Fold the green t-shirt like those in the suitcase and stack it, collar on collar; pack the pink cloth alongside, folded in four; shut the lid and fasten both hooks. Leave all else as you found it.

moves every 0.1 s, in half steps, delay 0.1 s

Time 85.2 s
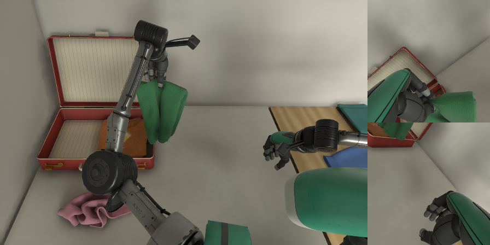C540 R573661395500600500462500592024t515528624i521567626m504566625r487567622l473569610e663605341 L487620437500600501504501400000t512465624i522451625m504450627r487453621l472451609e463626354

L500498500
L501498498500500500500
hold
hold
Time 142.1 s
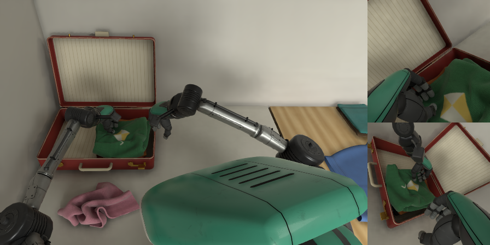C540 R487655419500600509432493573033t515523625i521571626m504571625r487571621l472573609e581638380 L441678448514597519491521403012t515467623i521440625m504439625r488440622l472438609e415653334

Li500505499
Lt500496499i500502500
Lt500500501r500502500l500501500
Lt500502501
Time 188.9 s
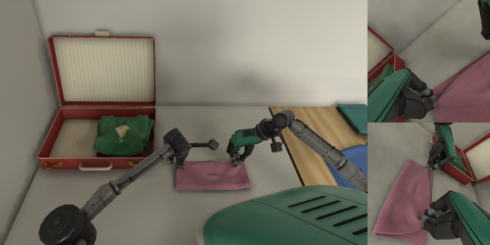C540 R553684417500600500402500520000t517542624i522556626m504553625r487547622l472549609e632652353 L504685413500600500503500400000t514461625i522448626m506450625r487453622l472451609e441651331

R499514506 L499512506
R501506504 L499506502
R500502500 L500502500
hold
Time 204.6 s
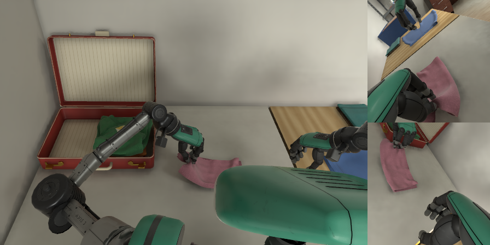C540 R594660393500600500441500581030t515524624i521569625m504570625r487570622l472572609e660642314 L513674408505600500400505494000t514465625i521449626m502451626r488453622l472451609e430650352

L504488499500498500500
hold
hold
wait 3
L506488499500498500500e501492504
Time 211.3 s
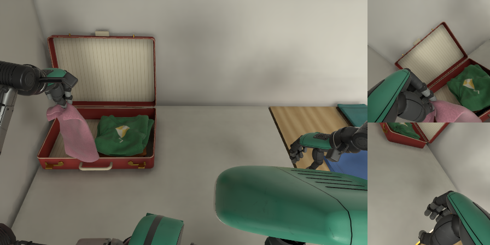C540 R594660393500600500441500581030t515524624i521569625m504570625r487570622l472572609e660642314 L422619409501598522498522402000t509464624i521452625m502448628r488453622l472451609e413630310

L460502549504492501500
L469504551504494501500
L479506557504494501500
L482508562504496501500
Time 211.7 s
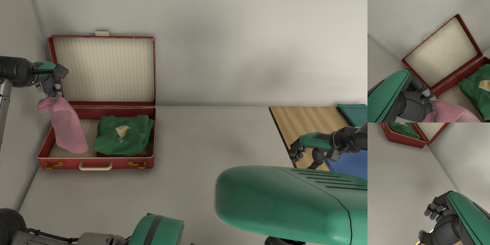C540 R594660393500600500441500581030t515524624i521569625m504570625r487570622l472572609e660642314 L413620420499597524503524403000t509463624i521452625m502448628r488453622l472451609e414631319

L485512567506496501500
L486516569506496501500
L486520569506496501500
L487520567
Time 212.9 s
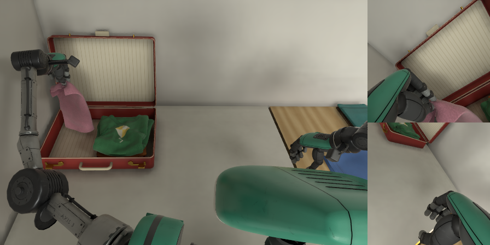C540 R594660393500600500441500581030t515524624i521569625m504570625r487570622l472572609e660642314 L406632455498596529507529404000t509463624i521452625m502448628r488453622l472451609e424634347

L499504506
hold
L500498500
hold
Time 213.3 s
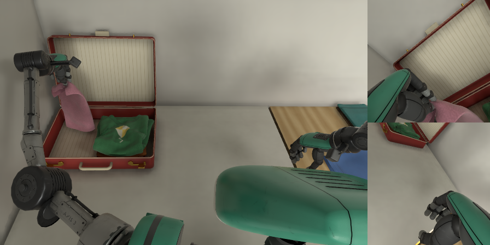C540 R594660393500600500441500581030t515524624i521569625m504570625r487570622l472572609e660642314 L406633457498596529507529405000t509463624i521452625m502448628r488453622l472451609e425635348

hold
hold
hold
hold
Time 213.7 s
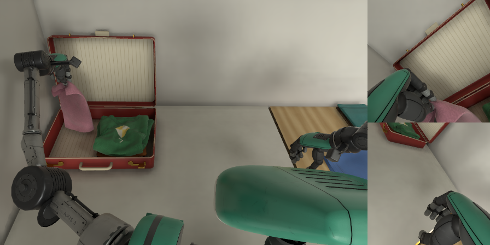C540 R594660393500600500441500581030t515524624i521569625m504570625r487570622l472572609e660642314 L406633457498596529507529405000t509463624i521452625m502448628r488453622l472451609e425635349

hold
hold
hold
hold
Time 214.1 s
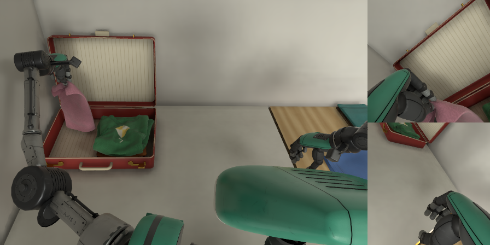C540 R594660393500600500441500581030t515524624i521569625m504570625r487570622l472572609e660642314 L406633457498596529507529405000t509463624i521452625m502448628r488453622l472451609e425635349

hold
hold
hold
L501504496
L502508493500502500500
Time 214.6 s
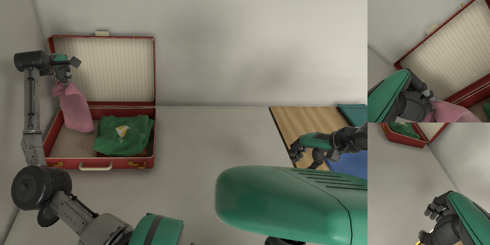C540 R594660393500600500441500581030t515524624i521569625m504570625r487570622l472572609e660642314 L406633457498596529507529405000t509463624i521452625m502448628r488453622l472451609e425635348

L503514489500504500500
L505520486498504499500
L504524481498504499500
L505526476496504501500
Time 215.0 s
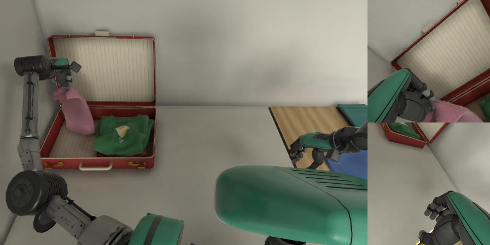C540 R594660393500600500441500581030t515524624i521569625m504570625r487570622l472572609e660642314 L407636455498596528505528404000t509463624i521452625m502448628r488453622l472451609e423636345

L504528472496504501500
L504528472496504499500
L501528471496504499500
L501526469494502499500
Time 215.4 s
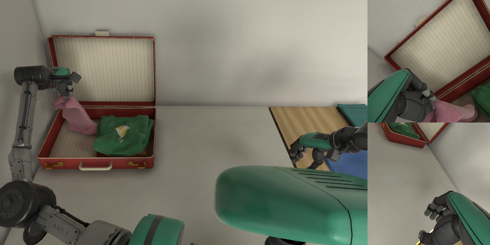C540 R594660393500600500441500581030t515524624i521569625m504570625r487570622l472572609e660642314 L408642449499597526502526403000t509463624i521452625m502448628r488453622l472451609e419636338

L502526467494502499500
L502526467494502499500
L500526467494502499500
L501526469494500499500
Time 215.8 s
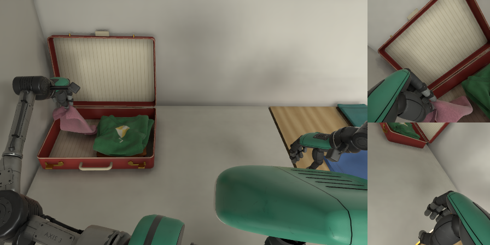C540 R594660393500600500441500581030t515524624i521569625m504570625r487570622l472572609e660642314 L408648442499598522500522402000t509463624i521452625m502448628r488453622l472451609e416634329

L503526468494500499500
L503526468493500498500
L501524469494500499500
L501524469494500499500
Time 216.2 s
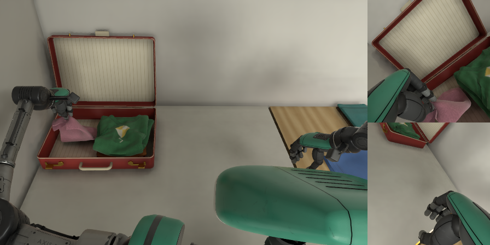C540 R594660393500600500441500581030t515524624i521569625m504570625r487570622l472572609e660642314 L408654435500598518500518402000t509463624i521452625m502448628r488453622l472451609e414631321

L501526469494500499500
L501524469494500499500
L500522473494500499500
L501516477494500499500
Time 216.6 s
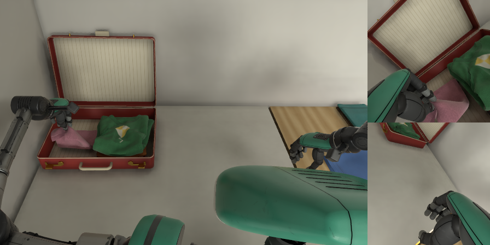C540 R594660393500600500441500581030t515524624i521569625m504570625r487570622l472572609e660642314 L409660429500599514500514401000t509463624i521452625m502448628r488453622l472451609e413628315

L500512484
L500508490
L501504494498500500500
hold
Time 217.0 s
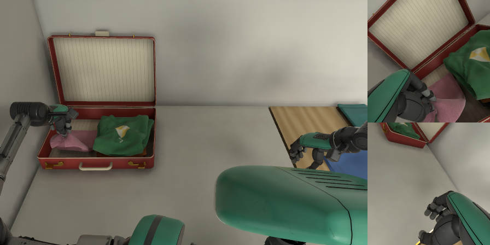C540 R594660393500600500441500581030t515524624i521569625m504570625r487570622l472572609e660642314 L409663425500599511501511401000t509463624i521452625m502448628r488453622l472451609e413627312

hold
hold
hold
L499490502
L499478506502500500500
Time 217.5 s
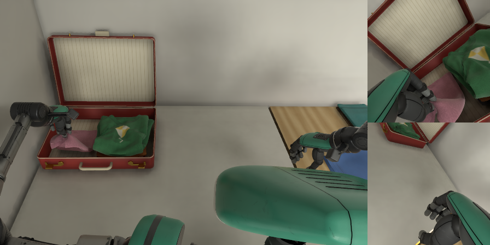C540 R594660393500600500441500581030t515524624i521569625m504570625r487570622l472572609e660642314 L409663425500599510501510401000t509463624i521452625m502448627r488453622l472451609e413627312

L498464509504498499500
L498452509504496501500
L498446509
L498444509502498500500
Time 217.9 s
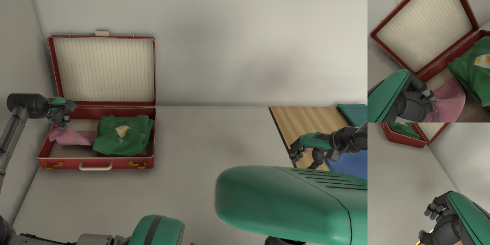C540 R594660393500600500441500581030t515524624i521569625m504570625r487570622l472572609e660642314 L408655427500599513502513401000t509463624i521452625m502448628r488453622l472451609e413627314

L497446505502496500500
L496448499
L497450495500496500500
L497452495500496500500
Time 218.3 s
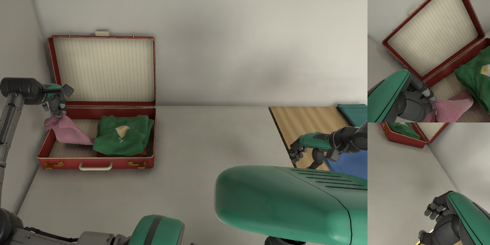C540 R594660393500600500441500581030t515524624i521569625m504570625r487570622l472572609e660642314 L408643427499599514504514401000t509463624i521452625m502448628r488453622l472451609e414628318

L497458495500496500500
L498462492
L498468492500498500500
L498474492
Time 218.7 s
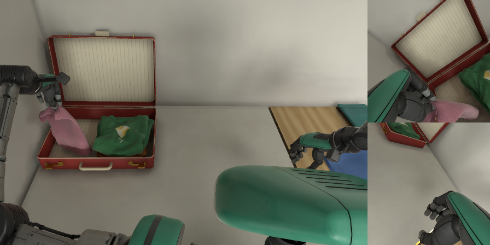C540 R594660393500600500441500581030t515524624i521569625m504570625r487570622l472572609e660642314 L407635426500599514507514401000t509463624i521452625m502448628r488453622l472451609e414630321

L498480492
L500484492
L501488494
hold
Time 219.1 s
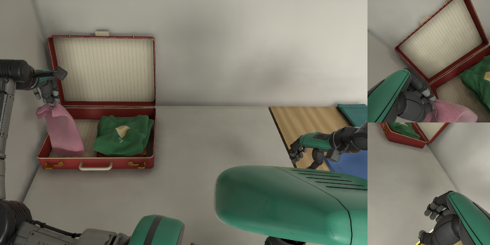C540 R594660393500600500441500581030t515524624i521569625m504570625r487570622l472572609e660642314 L407631425499599514507514401000t509463624i521452625m502448628r488453622l472451609e415630323

L500496498
hold
hold
hold
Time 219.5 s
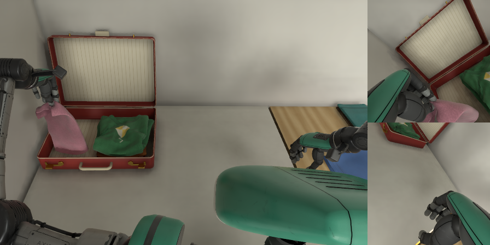C540 R594660393500600500441500581030t515524624i521569625m504570625r487570622l472572609e660642314 L407630424499599514507514401000t509463624i521452625m502448628r488453622l472451609e415630323

hold
hold
hold
hold
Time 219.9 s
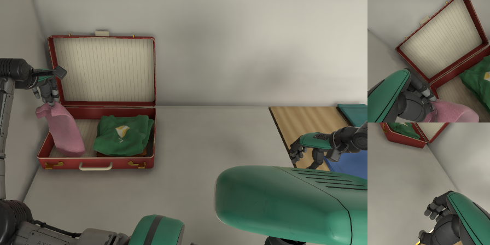C540 R594660393500600500441500581030t515524624i521569625m504570625r487570622l472572609e660642314 L407630424499599514507514401000t509463624i521452625m502448628r488453622l472451609e415630323

L500504502500502500500
L501510504500504500500
L501516506500504500500
L500520508500504500500
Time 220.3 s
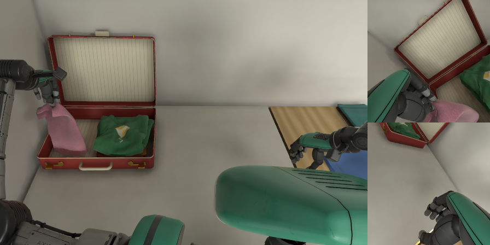C540 R594660393500600500441500581030t515524624i521569625m504570625r487570622l472572609e660642314 L407632425500599514505514401000t509463624i521452625m502448628r488453622l472451609e415630323

L501526514498502500500
L500530518496500501500
L502530524496500501500
L501530529496500499500
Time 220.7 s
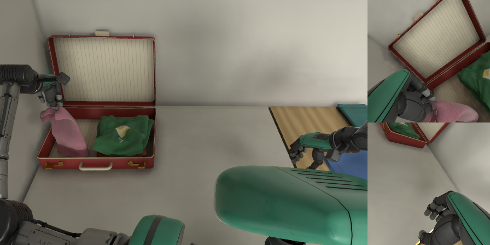C540 R594660393500600500441500581030t515524624i521569625m504570625r487570622l472572609e660642314 L407637428499599512504512401000t509463624i521452625m502448628r488453622l472451609e415631324

L499528531496500499500
L499526531496500501500
L499526531
L499526531498500500500
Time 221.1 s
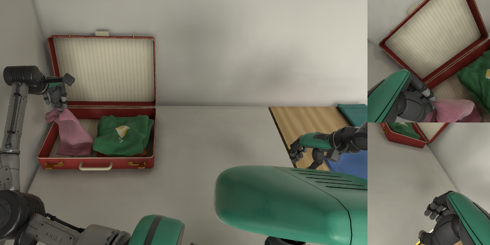C540 R594660393500600500441500581030t515524624i521569625m504570625r487570622l472572609e660642314 L407644435500600509504509400000t509463624i521452625m502448628r488453622l472451609e417634331

L500524533
L500524533498500500500e514510534
L498524533e514504534
L498524533498500500500e519508535
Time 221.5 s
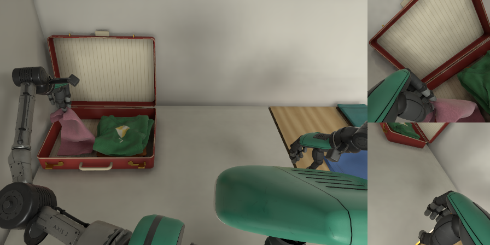C540 R594660393500600500441500581030t515524624i521569625m504570625r487570622l472572609e660642314 L407649442500600507503507400000t509463624i521452625m502448628r488453622l472451609e420638338

L500526533498500500500
L500526533498498500500
L499524531498498500500
L500524533498500500500
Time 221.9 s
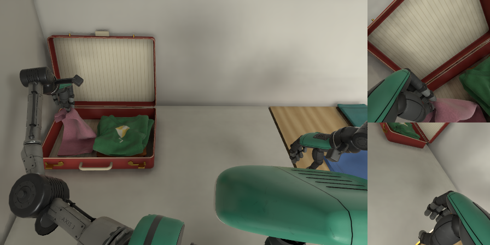C540 R594660393500600500441500581030t515524624i521569625m504570625r487570622l472572609e660642314 L406655449500600505504505400000t509463624i521452625m502448628r488453622l472451609e424639346

L499524531
L499522531498500500500
L498518525
L499514523
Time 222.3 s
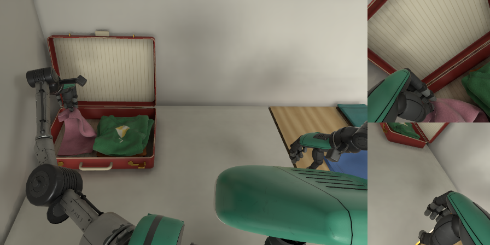C540 R594660393500600500441500581030t515524624i521569625m504570625r487570622l472572609e660642314 L406660456500600504503504400000t509463624i521452625m502448628r488453622l472451609e429640354

L498510517
L500508510
hold
L500500502
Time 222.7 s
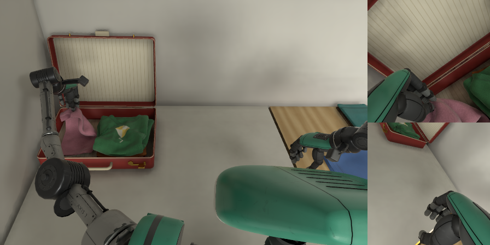C540 R594660393500600500441500581030t515524624i521569625m504570625r487570622l472572609e660642314 L406663459500600504504504400000t509463624i521452625m502448628r488453622l472451609e433639358

hold
hold
L500500498
hold
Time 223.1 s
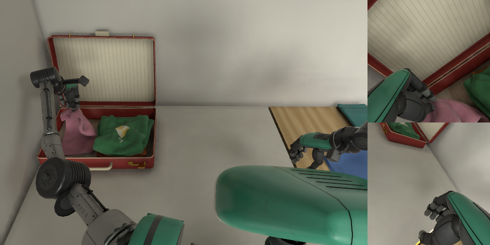C540 R594660393500600500441500581030t515524624i521569625m504570625r487570622l472572609e660642314 L406663459500600504504504400000t509463624i521452625m502448628r488453622l472451609e433639358

hold
hold
L501500494
L501500485
L500502475
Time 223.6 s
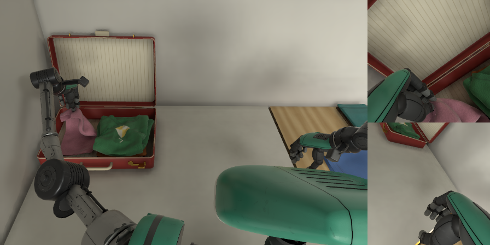C540 R594661393500600500441500581030t515524624i521569625m504570625r487570622l472572609e660642314 L406663458500600504504504400000t509463624i521452625m502448628r488453622l472451609e432639357

L501506469
L502508465
L504510464
L504512466
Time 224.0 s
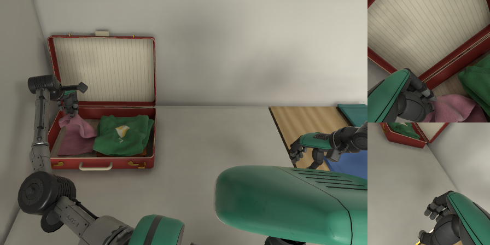C540 R594660393500600500441500581030t515524624i521569625m504570625r487570622l472572609e660642314 L406664452500600504504504400000t509463624i521452625m502448628r488453622l472451609e426642349

L502514467
L501514469
L503516468
L503522470498500500500
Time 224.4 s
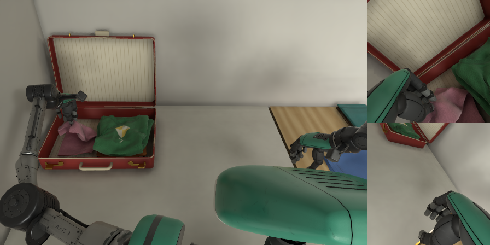C540 R594660393500600500441500581030t515524624i521569625m504570625r487570622l472572609e660642314 L407668445500600504504504400000t509463624i521452625m502448628r488453622l472451609e420641339

L504524472
L502526475
L501524477500500498500
L500520482
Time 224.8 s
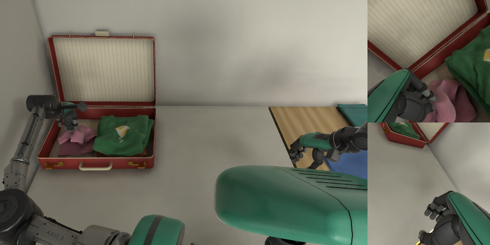C540 R594660393500600500441500581030t515524624i521569625m504570625r487570622l472572609e660642314 L408673439499600503504503400000t509463624i521452625m502448627r488453622l472451609e416636331

L501514487
hold
hold
hold
